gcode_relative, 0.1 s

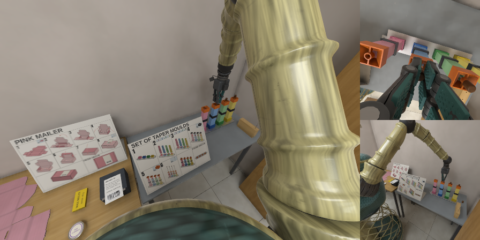R 791 -366 273, 1 0 -100, 32 -95 1, 9. Base. Camera 133 -13 720, 73 -11 -67, -15 -99 0

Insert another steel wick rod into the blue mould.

G91 G1 X0.8 Y-0.3 Z-1.5 A0.0 B0.0 C0.0 S6.2
